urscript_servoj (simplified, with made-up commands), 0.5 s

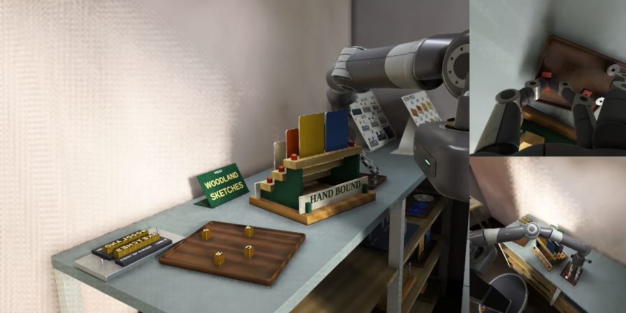R joints 52 88 -63 41 42 88 70, 312 -712 916, 2 0 -100, -99 10 -2, 1, tips 0 -14 176, 30 123 159, 0 11 179, -30 125 157. Torso joints 900. Base. Camera 293 763 1297, 27 -94 -21, -96 -26 -5
servoj([0.9153, 1.5298, -1.0940, 0.7118, 0.7362, 1.5418, 1.2267])
rq_move(253)
set_thumb([0.000, -0.014, 0.176])
set_index([0.030, 0.123, 0.159])
set_middle([0.000, 0.011, 0.179])
set_ring([-0.030, 0.125, 0.157])
set_torso([0.900])
set_base([0.000, 0.000, 0.0000])

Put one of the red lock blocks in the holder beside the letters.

servoj([0.9049, 1.5081, -1.0939, 0.7354, 0.7247, 1.5520, 1.2133])
rq_move(255)
set_thumb([0.000, -0.002, 0.172])
set_index([0.030, 0.115, 0.165])
set_middle([0.000, -0.008, 0.171])
set_ring([-0.030, 0.116, 0.163])
set_base([0.000, 0.000, -0.0001])
